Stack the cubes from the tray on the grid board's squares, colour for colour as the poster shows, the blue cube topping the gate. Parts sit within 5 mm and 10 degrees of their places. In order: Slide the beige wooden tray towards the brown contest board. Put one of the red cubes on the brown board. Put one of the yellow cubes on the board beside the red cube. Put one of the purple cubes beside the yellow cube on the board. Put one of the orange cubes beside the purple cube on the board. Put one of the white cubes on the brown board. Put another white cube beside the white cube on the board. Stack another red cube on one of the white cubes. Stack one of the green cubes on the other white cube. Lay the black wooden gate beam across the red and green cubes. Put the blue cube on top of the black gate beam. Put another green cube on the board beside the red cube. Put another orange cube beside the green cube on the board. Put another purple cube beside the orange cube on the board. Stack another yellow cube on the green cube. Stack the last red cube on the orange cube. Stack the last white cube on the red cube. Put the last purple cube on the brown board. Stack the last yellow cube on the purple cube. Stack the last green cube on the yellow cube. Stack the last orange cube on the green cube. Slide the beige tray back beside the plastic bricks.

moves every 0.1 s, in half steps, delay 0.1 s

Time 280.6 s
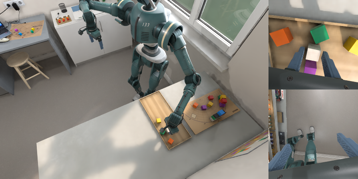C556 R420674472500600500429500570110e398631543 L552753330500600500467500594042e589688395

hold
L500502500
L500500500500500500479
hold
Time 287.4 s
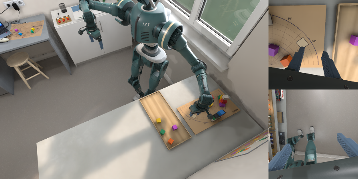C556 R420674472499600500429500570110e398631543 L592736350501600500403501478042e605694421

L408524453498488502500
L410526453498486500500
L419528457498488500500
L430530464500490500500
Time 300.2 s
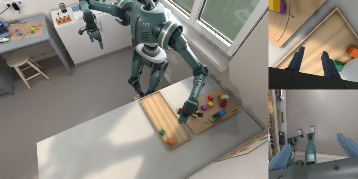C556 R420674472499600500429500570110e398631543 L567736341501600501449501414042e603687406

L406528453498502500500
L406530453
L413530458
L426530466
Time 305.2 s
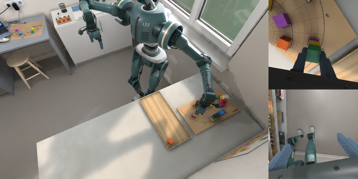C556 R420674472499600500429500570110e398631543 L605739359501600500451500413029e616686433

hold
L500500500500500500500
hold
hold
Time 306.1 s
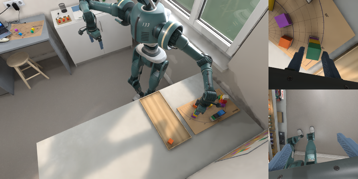C556 R420674472499600500429500570110e398631543 L605733359500600500450500413042e618683432

L448456451500506500500
L432488435500506500500
L422510427500506500500e475482415
L420522427500508500500e471480415
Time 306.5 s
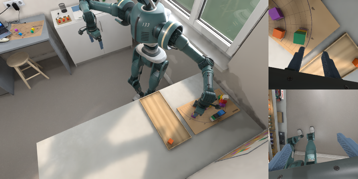C556 R420674472499600500429500570110e398631543 L593726348500600500447500415042e614680416

L423528429500508502500e463482416
L423532431498506502500
L425534428498506500500
L425538428498506500500
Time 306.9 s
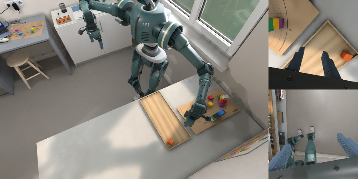C556 R420674472499600500429500570110e398631543 L576732332500600500443500418042e604677399

L425538428498506502500
L425540432498508502500
L430540438
L438538447498506500500
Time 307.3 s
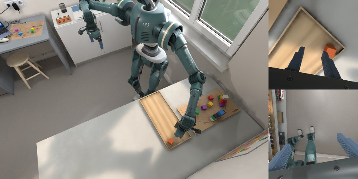C556 R420674472499600500429500570110e398631543 L561741318499600501440500420042e584681387

L456532464
L473526480498504500500
L487516492
hold
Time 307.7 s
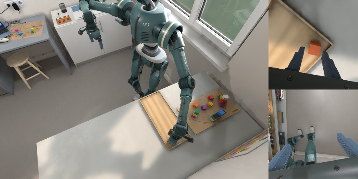C556 R420674472499600500429500570110e398631543 L553747311499600501438500422042e573682382

hold
hold
L498510500500498500500
L498520500500496500500
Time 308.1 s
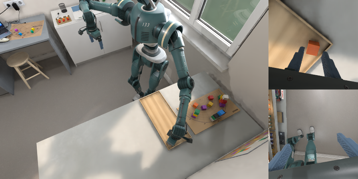C556 R420674472499600500429500570110e398631543 L553748311499600500438500422042e573682382

L498530500
L500534500500498500500
L500528502
L500516500
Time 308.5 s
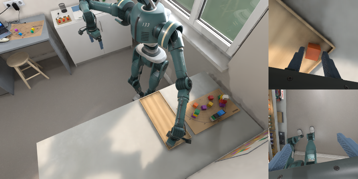C556 R420674472499600500429500570110e398631543 L552754311499600501439500420042e570683382

L502506500
L500502500
hold
L500500500500500500479
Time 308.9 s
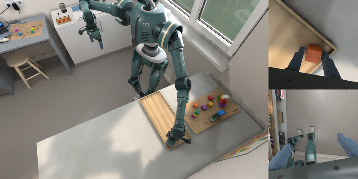C556 R420674472499600500429500570110e398631543 L552755311499600500439500420042e569683382

hold
hold
hold
hold
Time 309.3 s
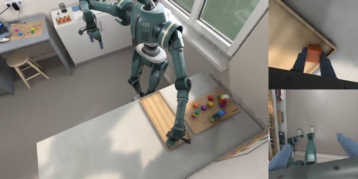C556 R420674472499600500429500570110e398631543 L552755311499600500439500420029e569683382

hold
L502486502500500500490
L507468505
L525454521500498500500
L542446540
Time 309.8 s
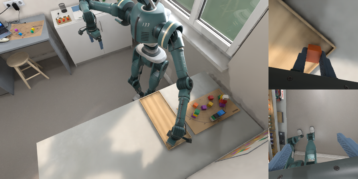C556 R420674472500600500429500570110e398631543 L555749313500600500440500420029e576683384

L559448554500496500500
L566454561502494502500
L570460566502494502500
L573462568502494500500
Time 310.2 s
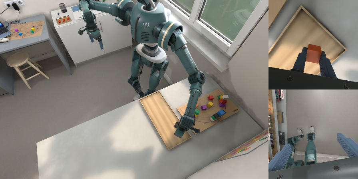C556 R420674472500600500429500570110e398631543 L568739325499600499442499418029e598679395

L573466568502494500500
L573470568502494500500
L573472570502494500500
L575474568502494500500
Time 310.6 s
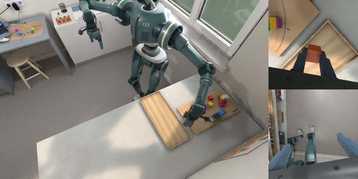C556 R420674472500600500429500570110e398631543 L583732340500600499445499416029e613676409

L577476567502494500500
L574480564500494500500
L565488559500494498500
L556496550
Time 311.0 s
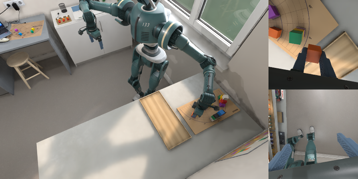C556 R420674472500600500429500570110e398631543 L598727353500600499449499414029e619679426

L542508538502496500500
L530518526
L516520512
L505518503
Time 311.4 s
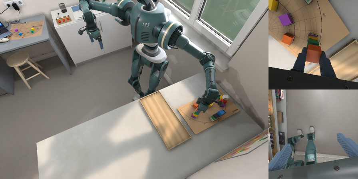C556 R420674472500600500429500570110e398631543 L605729359500600500450500413029e620680432

hold
L500504500
hold
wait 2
L500502500500500500513
